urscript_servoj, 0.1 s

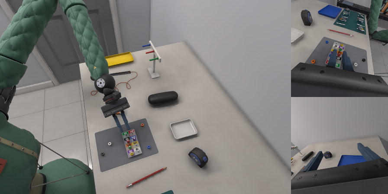R joints 31 36 10 122 -112 70 1, 754 -376 235, 82 55 -15, 54 -83 -11, 110. L joints -44 132 35 138 -16 -2 -66, 584 68 75, 29 -81 -52, -95 -32 -3, 18. Torso joints 485. Camera 632 -258 710, 8 60 -80, 99 -14 -1
servoj([0.5478, 0.6350, 0.1738, 2.1337, -1.9564, 1.2209, 0.0158]) # right
rq_move(0) # right
servoj([-0.7602, 2.2989, 0.6094, 2.4040, -0.2868, -0.0374, -1.1463]) # left
rq_move(213) # left
set_torso([0.485])

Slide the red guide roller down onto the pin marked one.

servoj([0.5473, 0.6354, 0.1756, 2.1353, -1.9549, 1.2210, 0.0159]) # right
servoj([-0.8111, 2.3394, 0.6405, 2.3879, -0.2805, -0.0534, -1.1305]) # left
